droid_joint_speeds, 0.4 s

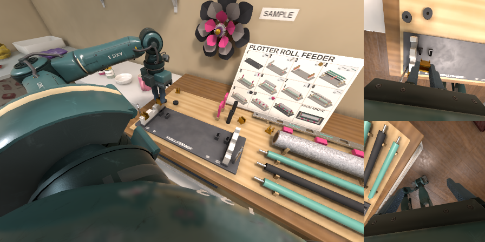R joints 142 77 -124 125 -71 98 -114, 329 -328 1042, 0 0 -100, -34 -94 0, 110. L joints 101 101 -90 119 -87 100 33, 299 465 978, 0 0 -100, 26 -97 0, 24. Torso joints 365. Base. Head 50 45. Camera 81 62 1295, 45 54 -71, 77 -64 0

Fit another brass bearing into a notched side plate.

[0.00, 0.00, 0.00, 0.00, 0.00, 0.00, 0.00, 0.00, -0.05, 0.24, -0.10, -0.03, -0.11, -0.12, -0.10, 1.00, -0.001, 0.000, 0.000, 0.000, 0.00, 0.00]
